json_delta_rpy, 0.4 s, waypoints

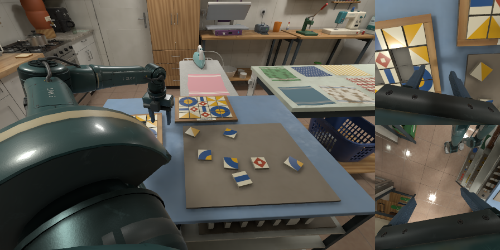R 300 -375 1241, 0 0 -100, 0 100 0, 110. L 324 616 974, 3 5 -100, 68 -74 -1, 60. Base. Head 55 38. Camera 79 71 1407, 45 65 -61, 82 -57 0

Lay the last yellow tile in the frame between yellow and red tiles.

{"left": {"position": {"x": 89.4, "y": -81.4, "z": -9.4}, "rotation": {"roll": -2.5, "pitch": 2.5, "yaw": -16.0}}, "base": {"forward": 0.0, "left": 0.1, "turn_left": 0.0}, "head": {"pan": -0.1, "tilt": 0.0}}
